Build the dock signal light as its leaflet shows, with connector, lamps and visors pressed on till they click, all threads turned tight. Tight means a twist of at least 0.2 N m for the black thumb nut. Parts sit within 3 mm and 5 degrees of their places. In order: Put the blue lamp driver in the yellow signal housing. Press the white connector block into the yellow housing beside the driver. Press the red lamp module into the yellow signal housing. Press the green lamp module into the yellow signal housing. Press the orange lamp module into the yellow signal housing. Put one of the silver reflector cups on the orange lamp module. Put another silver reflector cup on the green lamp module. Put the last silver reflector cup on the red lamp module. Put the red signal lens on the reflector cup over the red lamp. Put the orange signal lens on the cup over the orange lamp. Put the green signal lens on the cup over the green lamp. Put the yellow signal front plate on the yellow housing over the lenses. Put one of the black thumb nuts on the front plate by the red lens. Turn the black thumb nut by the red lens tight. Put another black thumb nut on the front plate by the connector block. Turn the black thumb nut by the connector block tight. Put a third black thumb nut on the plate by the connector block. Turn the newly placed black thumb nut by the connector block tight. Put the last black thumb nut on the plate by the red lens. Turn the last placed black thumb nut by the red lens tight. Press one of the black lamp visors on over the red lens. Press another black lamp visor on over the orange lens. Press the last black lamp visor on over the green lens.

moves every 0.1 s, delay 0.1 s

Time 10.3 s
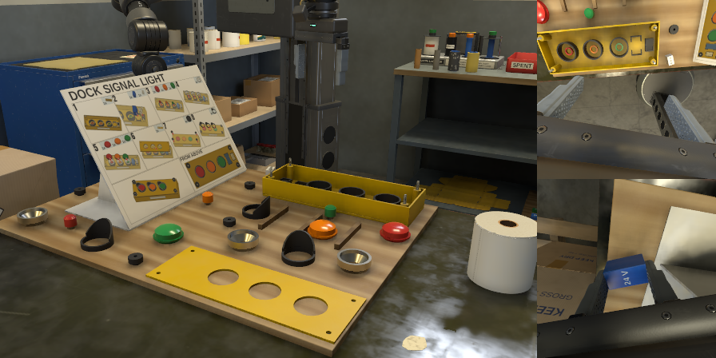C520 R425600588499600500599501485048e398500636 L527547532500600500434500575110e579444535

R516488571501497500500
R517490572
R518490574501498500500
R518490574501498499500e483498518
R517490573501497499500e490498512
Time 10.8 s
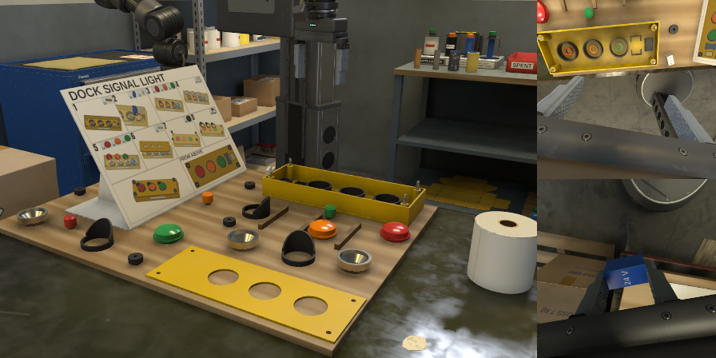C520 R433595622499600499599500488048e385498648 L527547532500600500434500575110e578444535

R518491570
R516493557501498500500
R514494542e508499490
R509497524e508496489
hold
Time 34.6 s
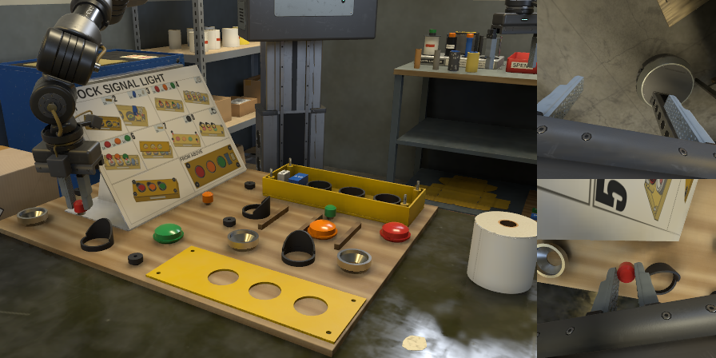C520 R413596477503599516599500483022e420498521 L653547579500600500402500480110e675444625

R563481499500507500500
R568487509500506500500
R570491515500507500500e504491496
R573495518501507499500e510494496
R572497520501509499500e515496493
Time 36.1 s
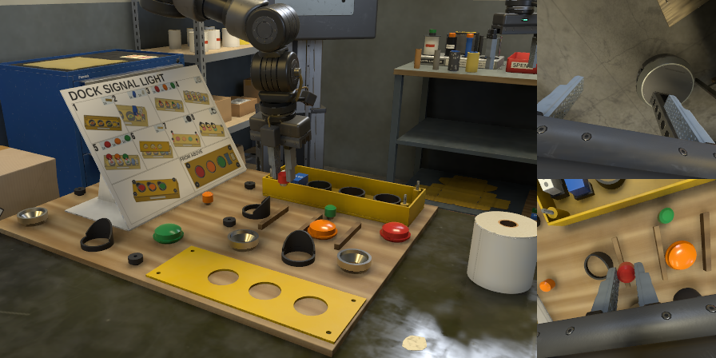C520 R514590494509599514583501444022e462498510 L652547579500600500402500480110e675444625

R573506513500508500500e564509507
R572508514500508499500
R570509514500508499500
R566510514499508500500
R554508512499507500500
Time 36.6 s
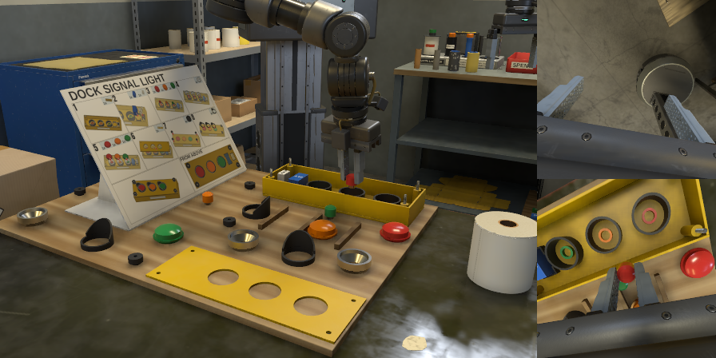C520 R549594500511599513574501433022e493504516 L653547579500600500402500480110e675444625

R540506509499505500500
R521503504
R508501502500501499500
hold
hold
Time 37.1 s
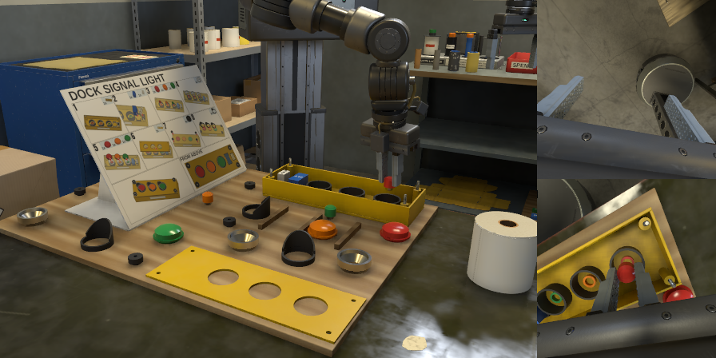C520 R563596504511599511570500428022e504505521 L653547579500600500402500480110e675444625

hold
R500507500
R499514499
R499518500
R499517499
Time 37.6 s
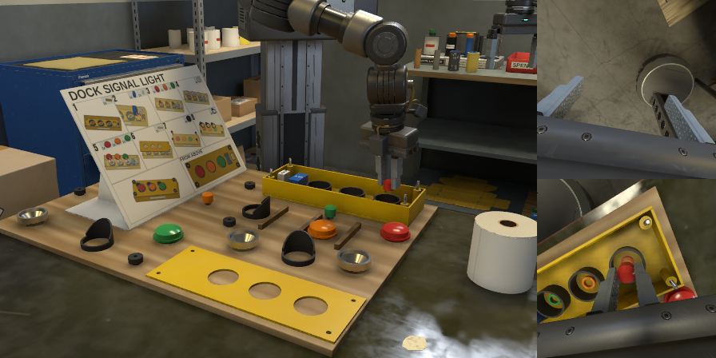C520 R563600503512599511570500428022e505508522 L653547579500600500402500480110e675444625

R499517500
R500515500
R500509500
hold
hold
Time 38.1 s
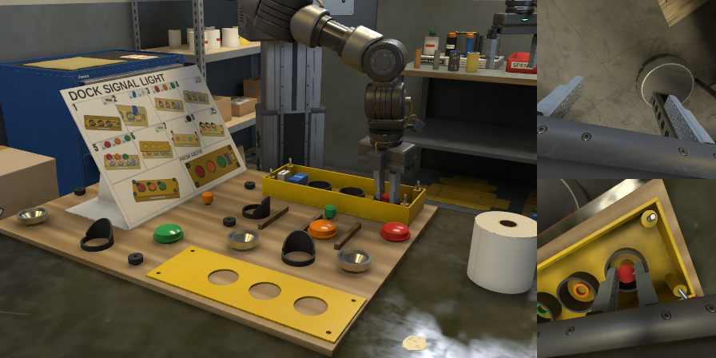C520 R563606503512599511570500428022e507512524 L653547579500600500402500480110e675444625

hold
R500500500
hold
hold
hold
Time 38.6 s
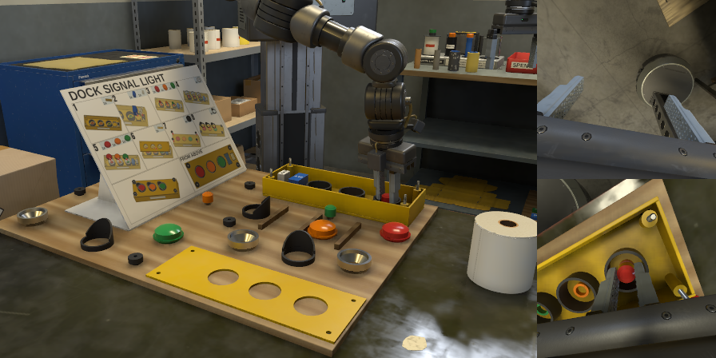C520 R563606503512599511570500428022e507512524 L653547579500600500402500480110e675444625

hold
hold
hold
hold
R500500500500500500510
R500500500500500500503
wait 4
R499501500496500504500
R499502500493500507500
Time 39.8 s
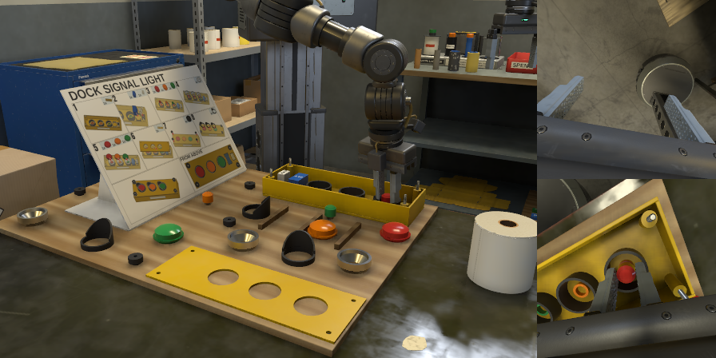C520 R563606503511599511570500428025e508511525 L653547579500600500402500480110e675444625

R500501500492500509500
R500500499492500508500
hold
hold
hold
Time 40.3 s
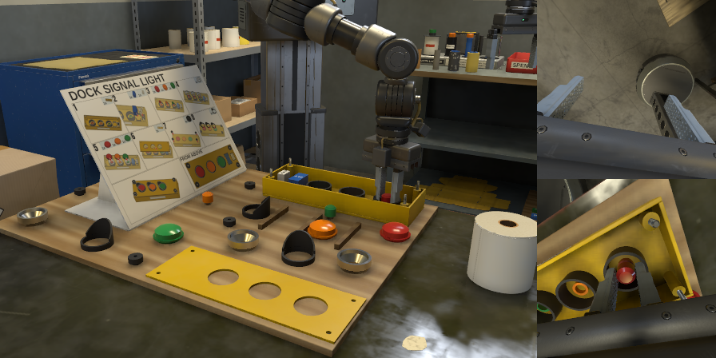C520 R563606503500600500570500428025e514511528 L653547579500600500402500480110e675444625

hold
hold
R500500500500500500489
hold
hold
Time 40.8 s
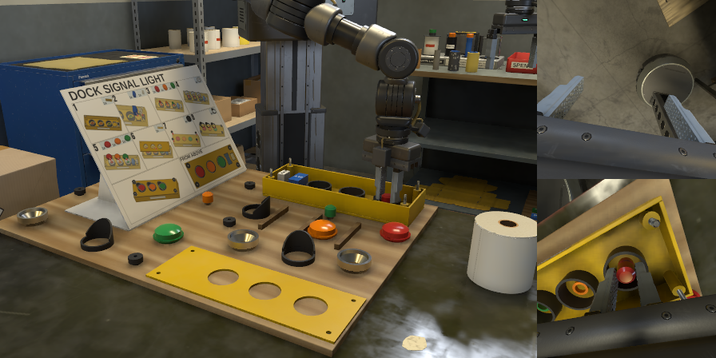C520 R562606503500600500570500428022e514511528 L653547579500600500402500480110e675444625

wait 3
R499504500
R499508501
R499512501
R499514500
hold
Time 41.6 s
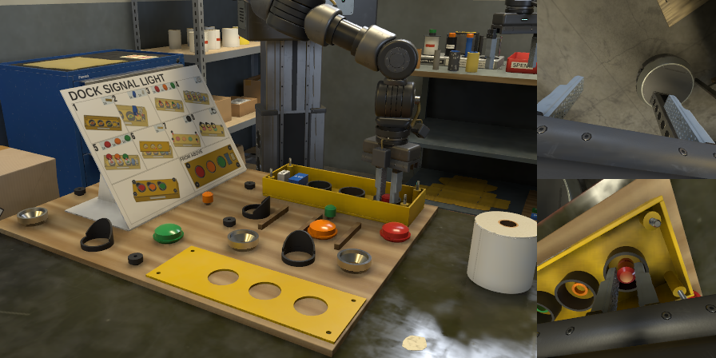C520 R562607503500600500570499429022e514512529 L652547579500600500402500480110e675444625

hold
hold
R499506500
R499502500
R500501500
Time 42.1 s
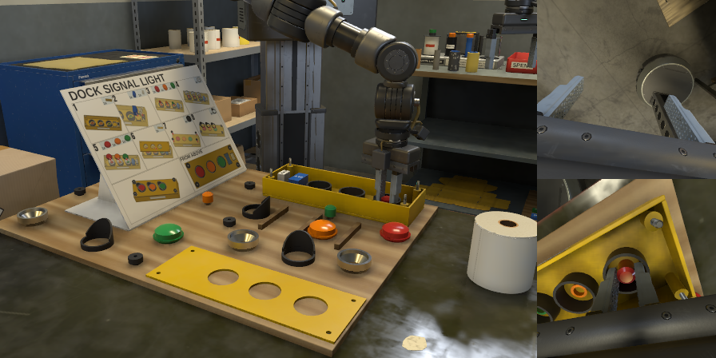C520 R562608503500600500570500429022e514512529 L653547579500600500402500480110e675444625

R500500500
hold
hold
hold
R500499500
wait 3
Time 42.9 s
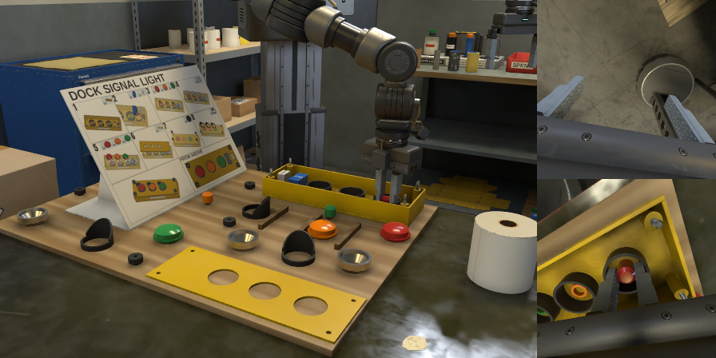C520 R562608503500600500570500429022e514512529 L653547579500600500402500480110e675444625

hold
R500498500
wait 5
R500497500
hold
hold
hold
R500497500500500500510
R500497500500500500503
hold
hold
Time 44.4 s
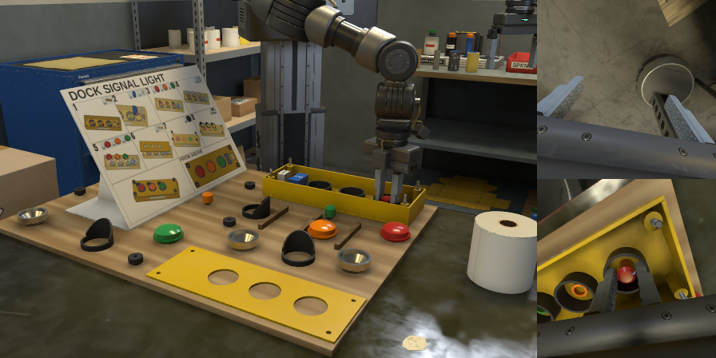C520 R562607503500600500570500428026e514511528 L653547579500600500402500480110e675444625

R499499501
hold
hold
hold
hold
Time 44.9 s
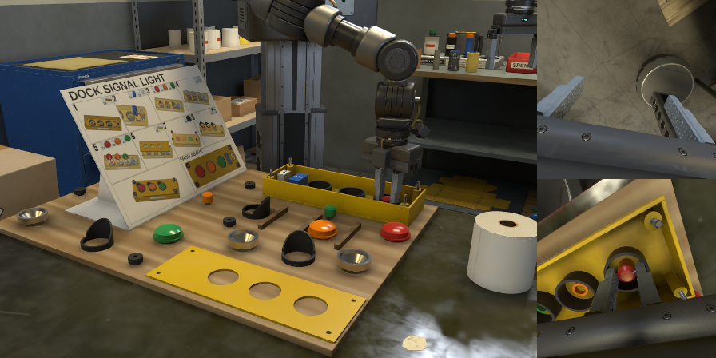C520 R562607503500600500570500428025e514511528 L653547579500600500402500480110e675444625

R499486500
R494473499
R475468493
R455476487500500500521
R439485482
R437491482
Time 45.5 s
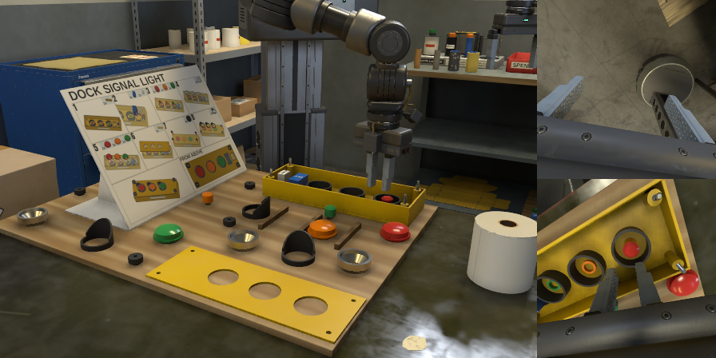C520 R552596500500600500570500429026e495504517 L653548579500600500402500480110e675444625

R446495485
R462497490e464493490
R480499495
hold
hold
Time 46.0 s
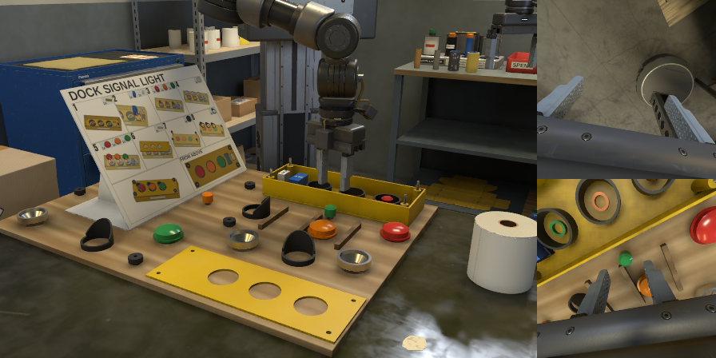C520 R532595495500600500570500429046e479502512 L653547579500600500402500480110e675444625

hold
R499500500
R499505500
R499515500
R499525500
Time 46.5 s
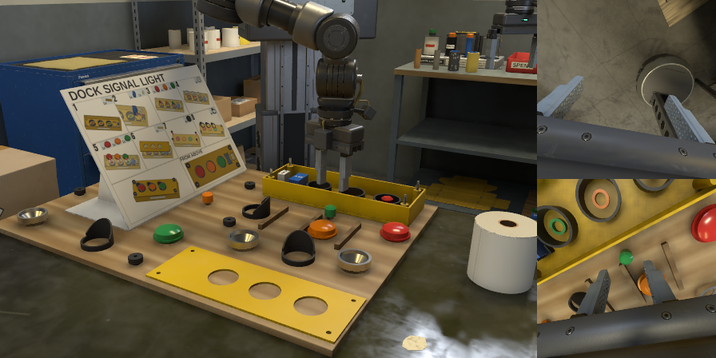C520 R532596495500600500570500428046e480503513 L653547579500600500402500480110e675444625

R499530500
R499528500
R499522500
R499514500
hold
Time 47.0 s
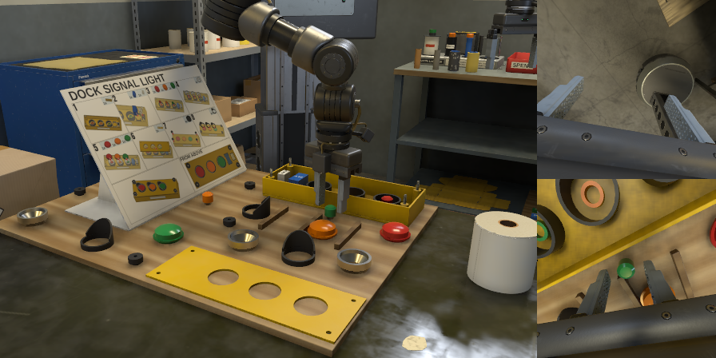C520 R531608494500600500570500428046e482511515 L653547579500600500402500480110e675444625

hold
hold
R500500500500500500468
hold
R500500500
hold
